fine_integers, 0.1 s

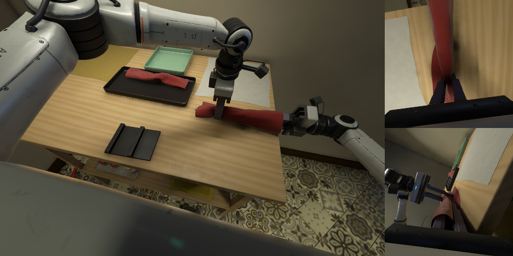R 512 -99 30, 0 100 -9, 22 -9 -97, 15. L 511 15 13, 0 0 -100, -100 -2 0, 18. Base. Head 14 54. Camera 140 18 422, 56 14 -81, 25 -97 0
51204,-9941,2970,-16530,-1838,-1648,1500,51126,1499,1348,22387,-22037,58,1828,0,0,0,2510,9483

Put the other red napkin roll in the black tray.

51194,-9937,2975,-16528,-1840,-1643,1492,51126,1498,1348,22404,-22029,65,928,-2,0,1,2508,9483
